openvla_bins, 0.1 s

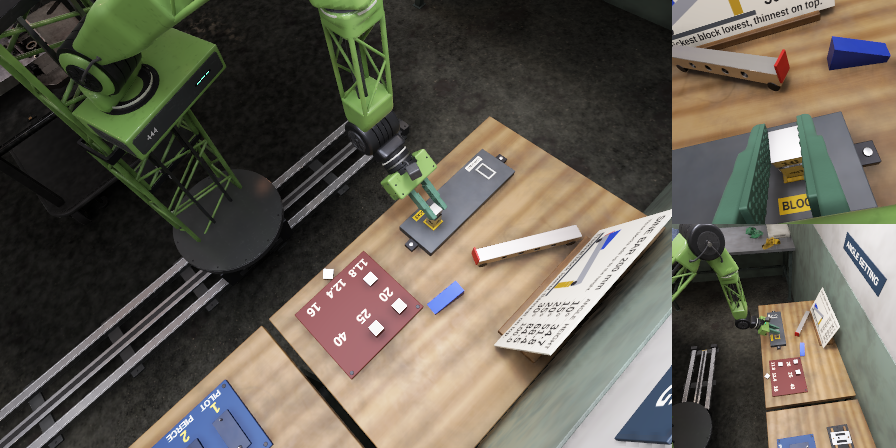R 230 -21 926, 63 76 16, -73 65 -20, 23. Base. Camera 931, -14 -43 -89

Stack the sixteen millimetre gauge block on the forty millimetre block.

128 129 130 128 128 128 30 128 128 128
